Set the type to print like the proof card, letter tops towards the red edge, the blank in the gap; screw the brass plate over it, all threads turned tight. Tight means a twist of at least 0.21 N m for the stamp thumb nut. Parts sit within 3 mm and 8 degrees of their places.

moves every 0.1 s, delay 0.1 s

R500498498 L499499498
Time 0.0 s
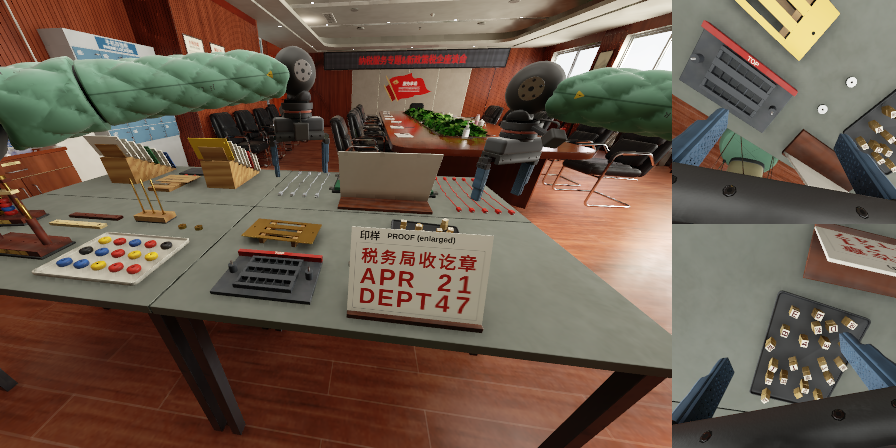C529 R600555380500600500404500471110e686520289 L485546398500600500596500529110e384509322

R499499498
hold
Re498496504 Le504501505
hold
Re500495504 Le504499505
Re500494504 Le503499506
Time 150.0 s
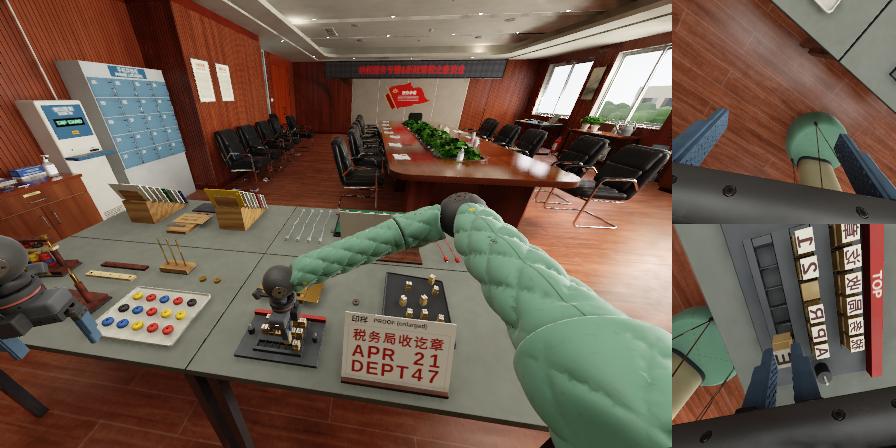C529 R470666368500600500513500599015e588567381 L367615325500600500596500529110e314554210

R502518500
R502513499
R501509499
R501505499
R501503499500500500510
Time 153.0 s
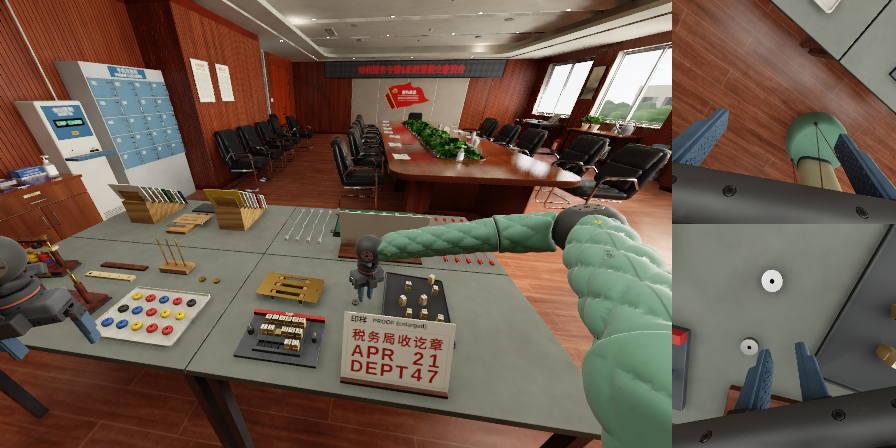C529 R535663405500600500594500535024e643565358 L366615325500600500596500529110e313554209

R544499523500520500500
R545500523500520500500
R544499524500520500500e513499489
R543498523501520499500
R542498523501520499500
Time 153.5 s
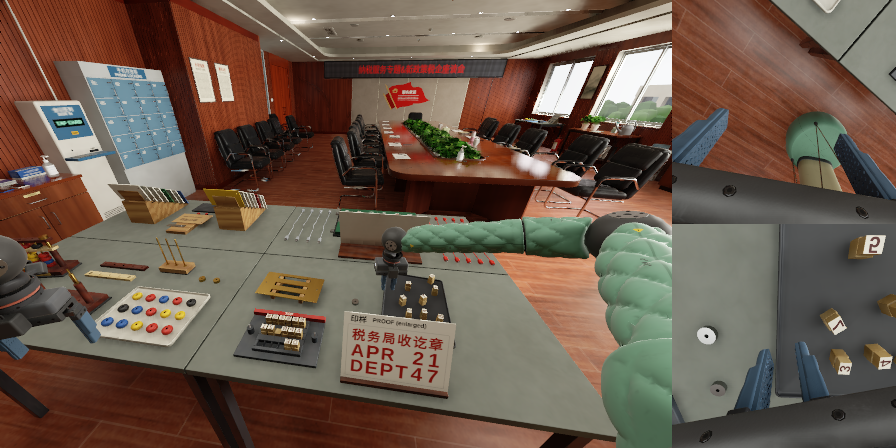C529 R556663417500600499600500503024e655565349 L366615325500600500596500529110e313554209

R544499523500520500500
R543498523500520500500
R543499522500520500500e505500495
R543499522500520500500e503499497
R544499523501520499500e501500499
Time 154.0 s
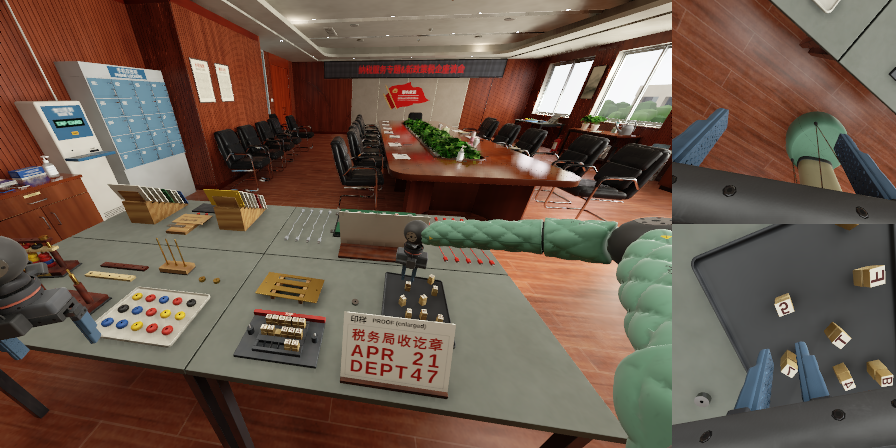C529 R578663429500600499594500467024e661565343 L366615325500600500596500529110e313555209

R544499523501520499500
R542500523500520500500
R542503522500519500500
R540506521500518500500
R535507518501516500500
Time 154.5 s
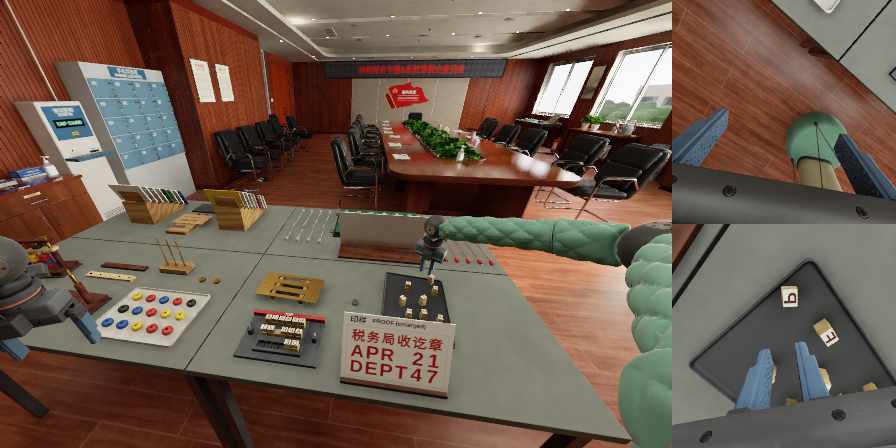C529 R603665443500600499574500433024e663566340 L366616325500600500596500529110e313555209

R524509512501511499500
R512510505500506499500
R504506502e491501509
hold
R499497499501500500500
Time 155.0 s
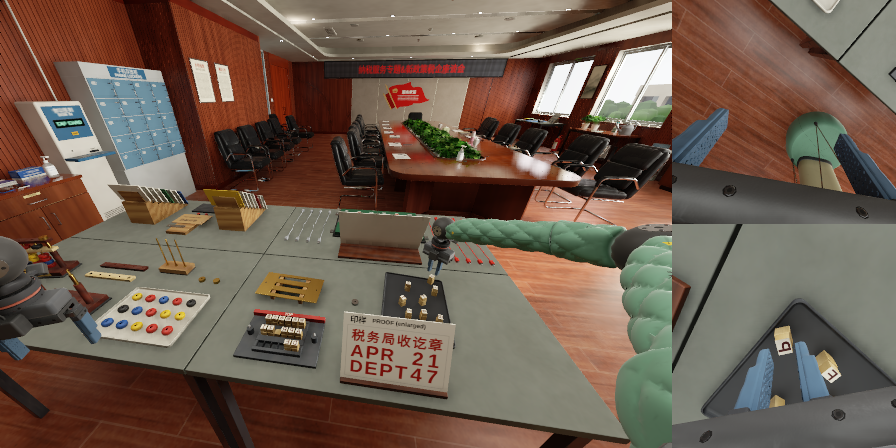C529 R611670448500600499564500423024e662568341 L366615325500600500596500529110e313554209

hold
R500499498
R500505498500502500500
R500512498500504500500
R500516498
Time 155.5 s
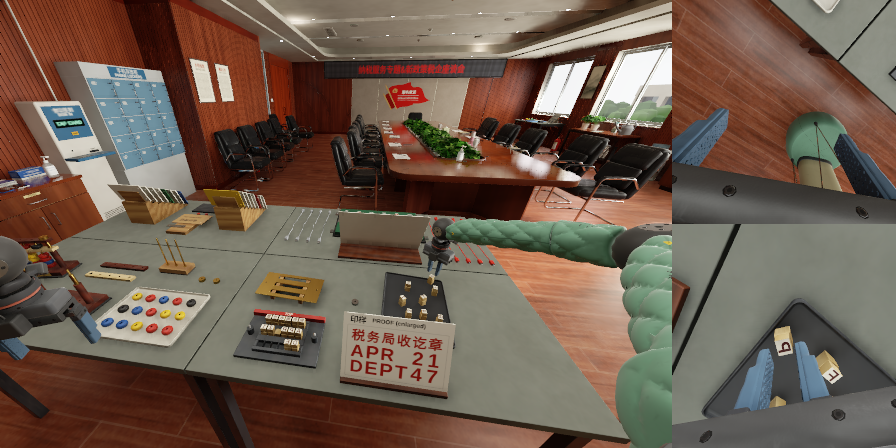C529 R611671448500600500562500422024e662568341 L366615325500600500596500529110e313555209

R500514499
R499510499
R499505498
hold
hold
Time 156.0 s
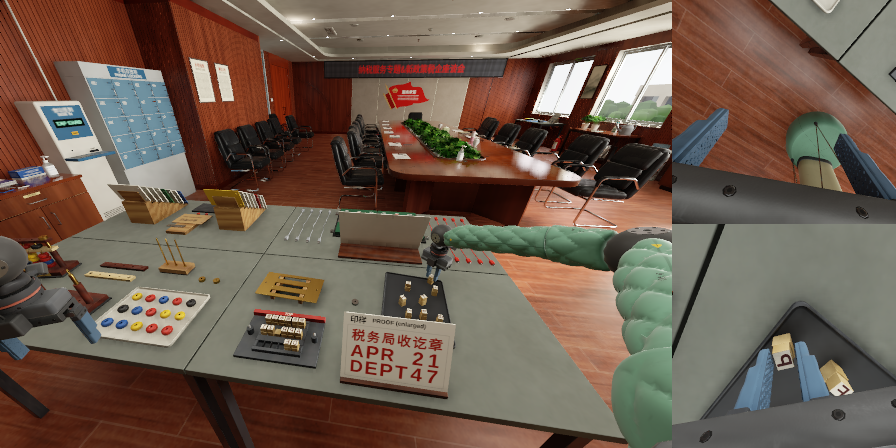C529 R611678447500600500561500421024e661570342 L366615325500600500596500529110e313555209

R500498499500500500476
hold
hold
hold
R500497499
R500490499
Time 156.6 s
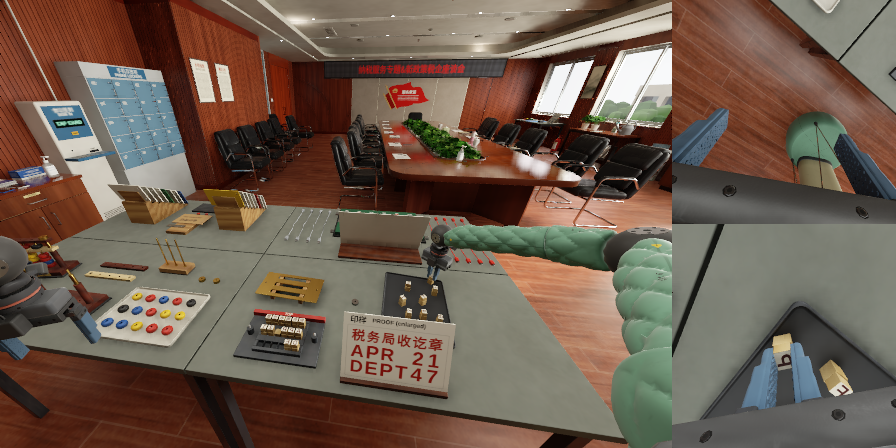C529 R611678448500600500561500421015e661570342 L366615325500600500596500529110e313555209

R500482499
R500471499
R497463497500499500500
R486464492500494500500
R473471485500488500500e498491503
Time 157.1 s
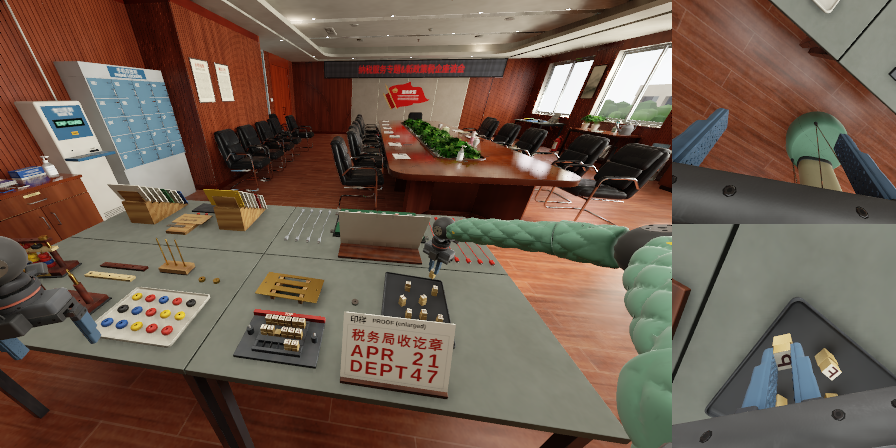C529 R611669447500600500561500421015e663567340 L366615325500600500596500529110e313555209

R463481480500484500500e495493506
R459489478500482500500e492497509
R458495477500481500500e491499510
R458497476500481500500
R459498477500481500500
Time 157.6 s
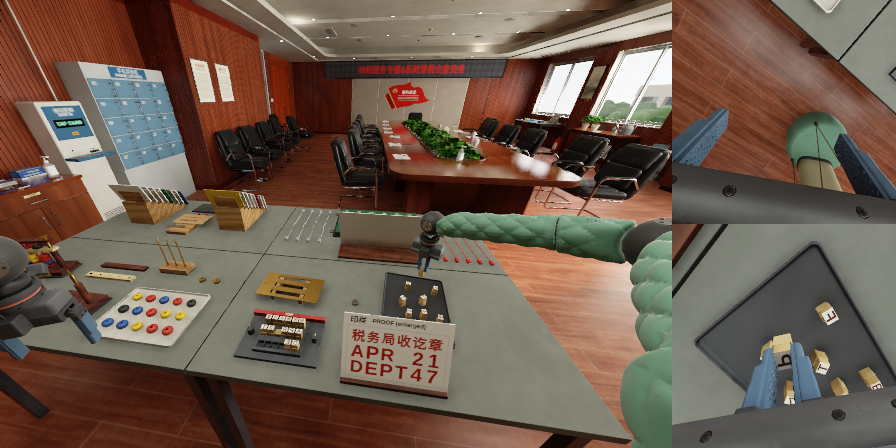C529 R595659439500600500579500438015e664564340 L366616325500600500596500529110e313555210

R458498477499481500500
R458499476499481500500
R458499477500481500500e484501516
R458498477500481501500e484499516
R458498477500481501500e482499517
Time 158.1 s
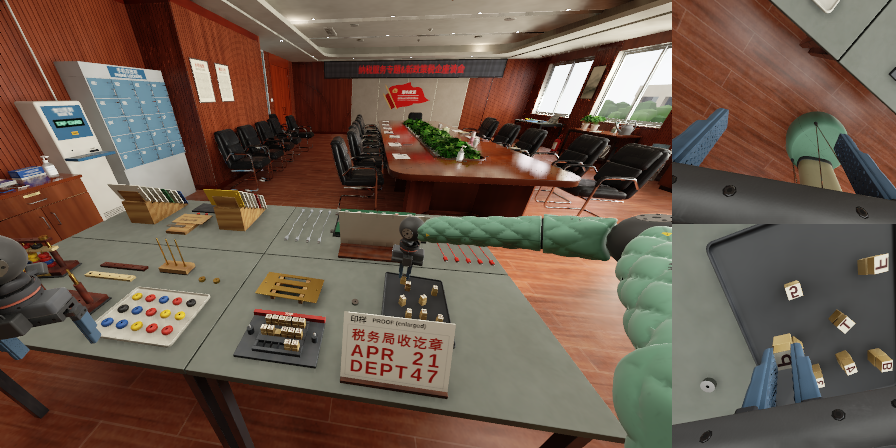C529 R573658427501600500595499469015e660564344 L366615325500600500596500529110e313554209

R458499477500481500500
R458497477500481500500
R459499477499481500500
R458499477500481500500e476502520
R458499477500481501500e475500520
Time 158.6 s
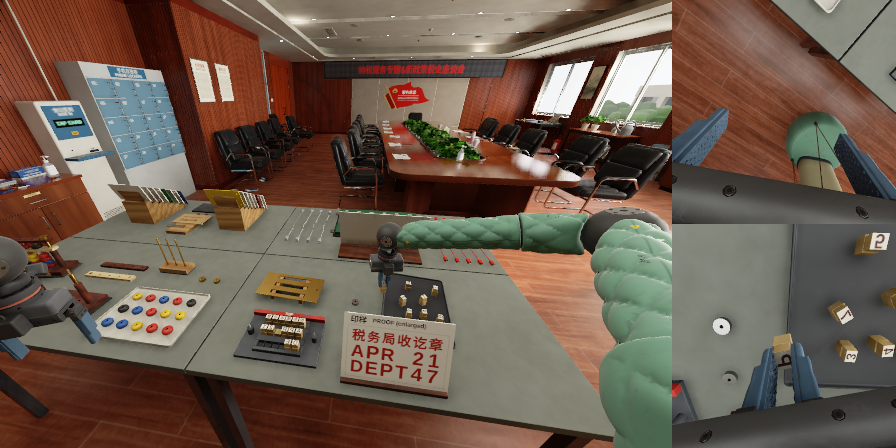C529 R551658415501600500600499504015e652564352 L366616325500600500596500529110e313555209

R458499476500480501500e472501521
R458499476500481500500e472501521
R458499477500481500500e468502522
R458498477499481500500e468504521
R459498478499481501500e468501520
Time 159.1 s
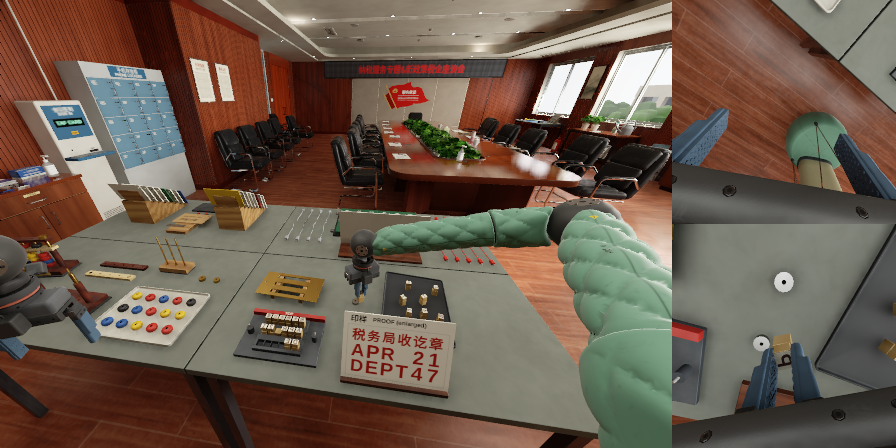C529 R529658403500600501592499538015e639563361 L366615325500600500596500529110e313554209

R458500476500480501500
R459499477500481500500
R460498478500482500500
R459499477500481501500
R460499477500481501500e460502517
